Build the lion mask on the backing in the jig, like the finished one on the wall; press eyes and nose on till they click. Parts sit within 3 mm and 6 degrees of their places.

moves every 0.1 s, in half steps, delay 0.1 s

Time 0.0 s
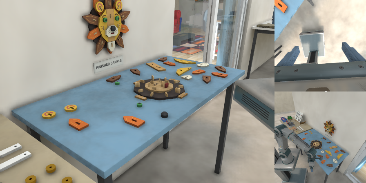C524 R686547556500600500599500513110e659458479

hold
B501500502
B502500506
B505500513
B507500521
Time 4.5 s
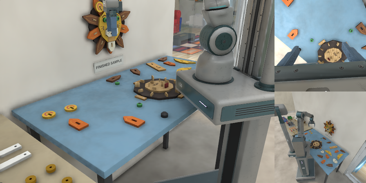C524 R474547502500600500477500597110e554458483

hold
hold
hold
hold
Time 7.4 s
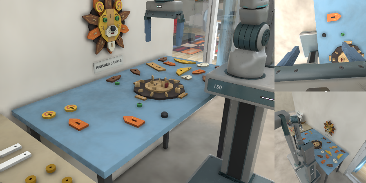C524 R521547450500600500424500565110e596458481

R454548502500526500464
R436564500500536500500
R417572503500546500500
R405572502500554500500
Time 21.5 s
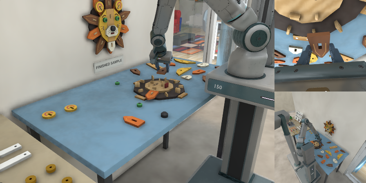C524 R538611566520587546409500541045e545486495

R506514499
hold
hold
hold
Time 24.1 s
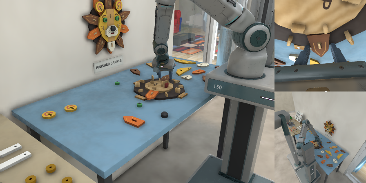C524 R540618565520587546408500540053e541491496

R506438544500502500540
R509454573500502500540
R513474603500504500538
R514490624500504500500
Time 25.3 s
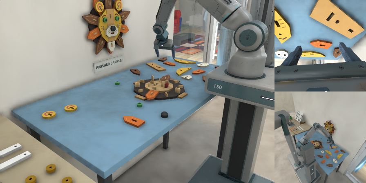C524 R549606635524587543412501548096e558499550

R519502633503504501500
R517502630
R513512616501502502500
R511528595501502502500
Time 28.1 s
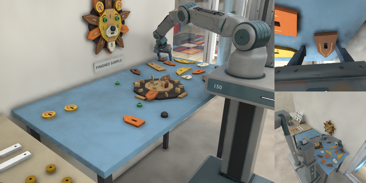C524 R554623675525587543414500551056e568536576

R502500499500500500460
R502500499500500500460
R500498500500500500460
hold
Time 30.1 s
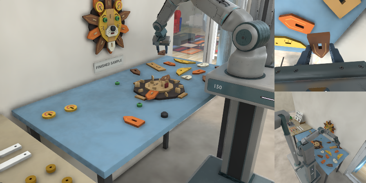C524 R544606651512586549403500524045e563502558

R447500374498458501500
R447500374499458498500
R447500374499458498500
R446500373500458500500
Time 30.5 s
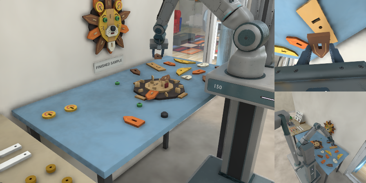C524 R532606624496586550400500492045e559490542

R447500374498458501500
R446500373500458500500
R447500374500458500500
R446498373500458500500
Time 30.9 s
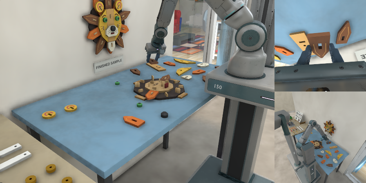C524 R522606600482586547406500465045e555485528

R449500374499458498500
R449502374499458498500e494486429
R452504379500460500500
R460520400498466501500
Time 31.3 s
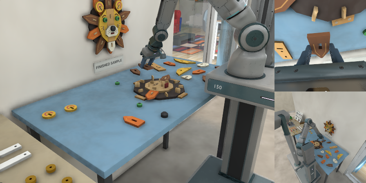C524 R510607569468586538424500435045e551481507

R468536422498474501500
R482538453500484500500
R491528478500492500500
R498516492
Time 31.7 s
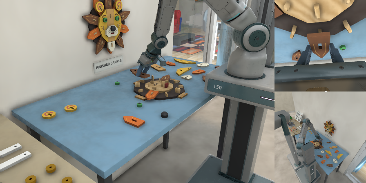C524 R505613558463587533433500426045e546485500

hold
hold
hold
R501506502
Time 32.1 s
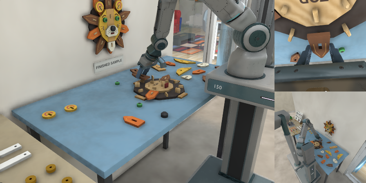C524 R505614558463587533433500425045e545487499

R501512502
R502514499
R502512499
R500510500
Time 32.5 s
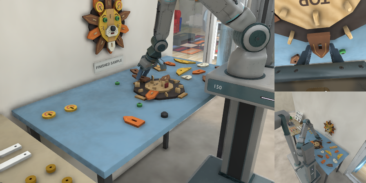C524 R505617558463587533433500425045e543489499

R500510500
R500512500
R500514500
R500512500
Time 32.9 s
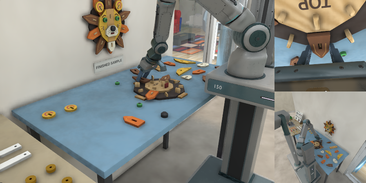C524 R505620558463587533433500425045e540492499

R500510500
R500508500
hold
hold
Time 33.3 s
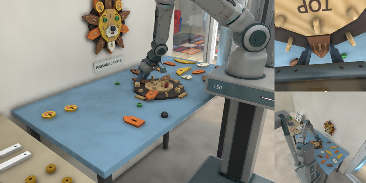C524 R505621558462587533433499425045e539493498

R500502500500500500510
R500502500500500500508
hold
hold
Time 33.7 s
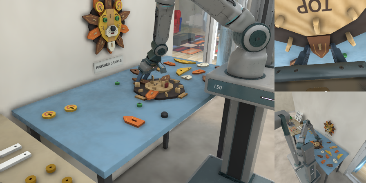C524 R505621558462587533433499425053e539493498

R500494500
R500480500
R499460507499502498500
R498440519498506496500
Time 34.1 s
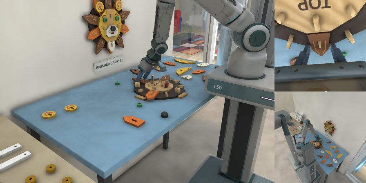C524 R505618558463587533433500426053e541492499

R495440545496512495509
R490456574493520495500
R488476602492528493500e553488635
R486490616489532492500e542514635
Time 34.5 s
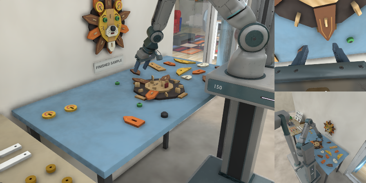C524 R503608570470589534425500434062e552482512

R486498621487534491500
R487504622485536492500
R487510618488534493500
R489524597488528495500
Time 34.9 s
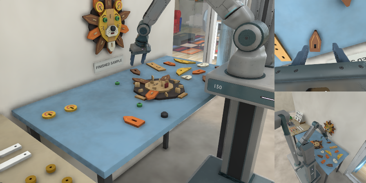C524 R500607599486594531409501458062e559492544

R491534569492520497500
R495534540497512499500
R499526516500506500500
R500512504
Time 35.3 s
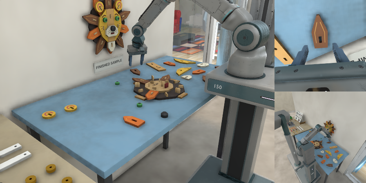C524 R499614609491596528405501468062e557502552

hold
R500500500
hold
hold
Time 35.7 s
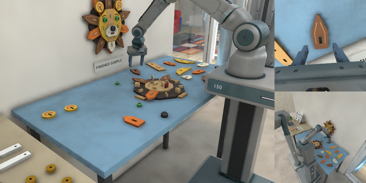C524 R499615609491596528405500468062e557502552

R500512500
R499526498
R499538498500498500500
R499538498
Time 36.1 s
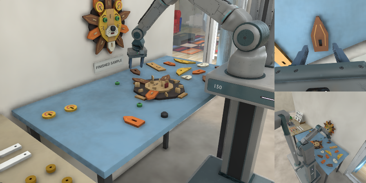C524 R499618609491596528405500467062e556504552

R499528498
R499514498500500500460
R500506500500500500460
R500504500500500500460
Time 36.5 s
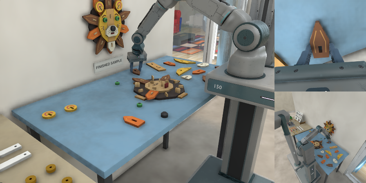C524 R498623609491596528406501467045e554507553

R500504500500500500490
R500504500500500500490
R500504500500500500490
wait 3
R500490500
R501472497500502500500
R501444484500508500500
R503428461500518500500
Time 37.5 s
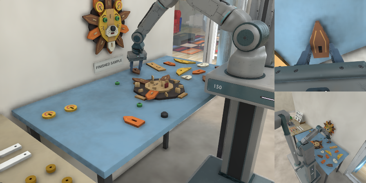C524 R499620608491596528405500468045e555503551

R503432429500532500500
R505450402499546498500
R505472379499556498500
R508490367499562498500
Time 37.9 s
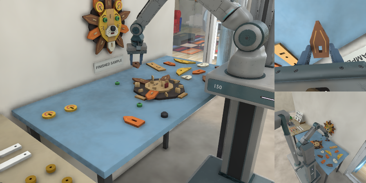C524 R499607592498596529400500494045e552491534

R508498362501564497500
R509500360501566497500
R508500358499566498500
R508500358500564500500
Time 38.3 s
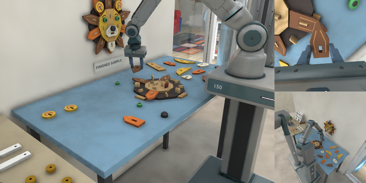C524 R501606562512596527409500541045e546488513

R507502361500564500500
R507506365499562498500
R504520386499552498500
R504536413499540498500
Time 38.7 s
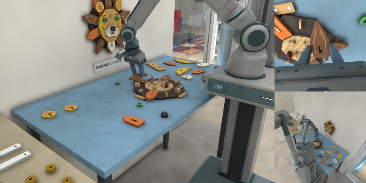C524 R502607536522596520433500574045e545487501

R503540447500524500500
R501532475498512501500
R500516491
hold
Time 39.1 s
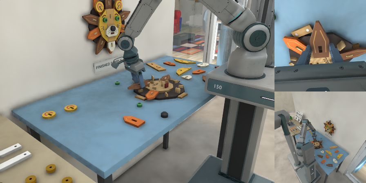C524 R503614523526595515449500586045e541491495

R500500500
hold
hold
R500504500
R500510500501498502500
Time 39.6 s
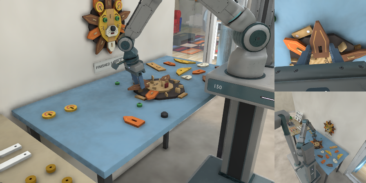C524 R503615523526596514450500586045e541491495

R500512500
R500510500
R500508500
R500510500
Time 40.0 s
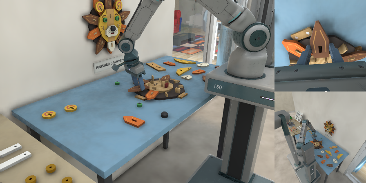C524 R503617523525596515449500586045e539493495

R500512500
R500512500
R500512500
R500512500
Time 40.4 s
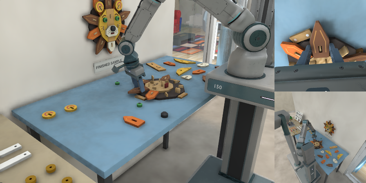C524 R503619523525596515449500586045e538494495

R500508500
hold
hold
R500502500501500502510
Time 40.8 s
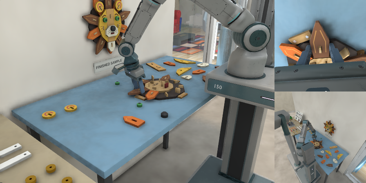C524 R503621523525596515449500586045e538495495

R500502500501500502508
hold
hold
R502492499
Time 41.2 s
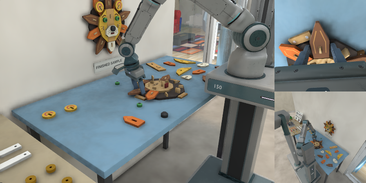C524 R503621523524596515449499586053e538495495

R500480500
R498460492500504500500
R498442479498510501500
R495442453498524505509
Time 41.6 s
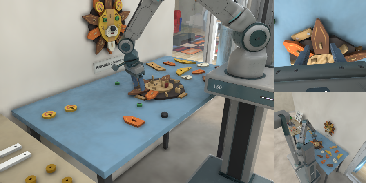C524 R503613521524596514452499588053e542490494

R491460422497538508500
R487480393496552511500
R482494373496562515500
R482500364497568517500
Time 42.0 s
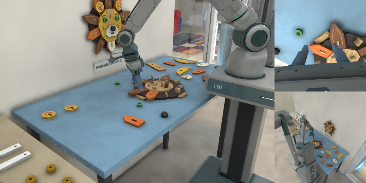C524 R500608500519598504487499599062e546485485

R481502362500570518500
R480502365502570517500
R481502367503568516500
R484512381503562516500
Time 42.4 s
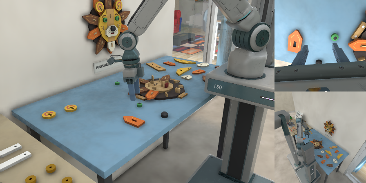C524 R496608470507600499538499593062e551485468

R486528404504550513500
R492536437504534509500
R495534467502518504500
R497524486501508502500
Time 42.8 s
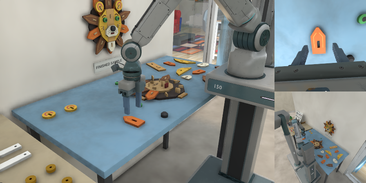C524 R494614456500600501561499579062e553489457

hold
hold
hold
hold
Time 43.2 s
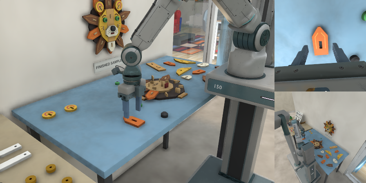C524 R494616455500600501562500578062e552492455

R500514500
R500528500
R501536502
R501534502
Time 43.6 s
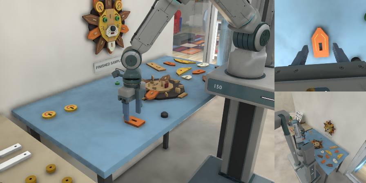C524 R494620455500600501562499578062e550493455

R501524502
R500514500500500500460
R500508500500500500460
R500504500498500501460
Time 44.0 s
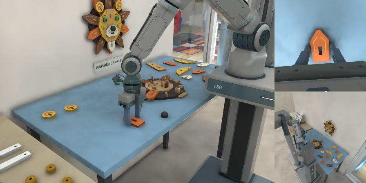C524 R494624455500600501562499578045e548497454

R500502500500500500490
R500504500500500500490
R500502500500500500490
hold
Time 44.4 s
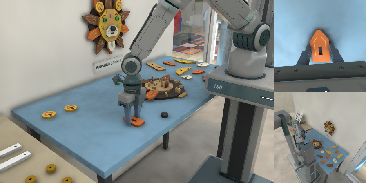C524 R494624455500600501562500578045e548497454

hold
hold
R500490500
R501476502
R503452510500502500500
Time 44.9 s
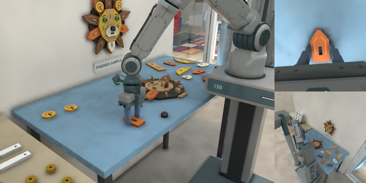C524 R494623455500600501562500578045e549495455

R507436523500504500500
R513434549500508500500
R519446575500514500500
R523466600500518500500
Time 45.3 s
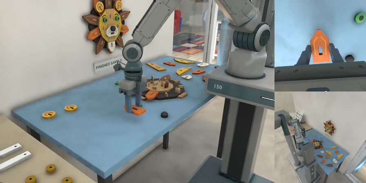C524 R496611463499600500566500575045e555485461

R528484616500520500500
R531494623500522500500e499482552
R531498623501522497500e494486552
R531500623502520499500e491490558
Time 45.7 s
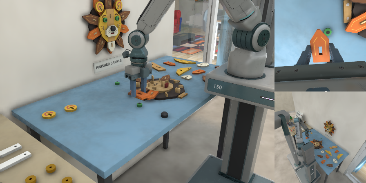C524 R502607487499600500577500564045e555480473

R529500624500522500500
R531500623500522500500
R529498624500522500500
R531498623500522500500
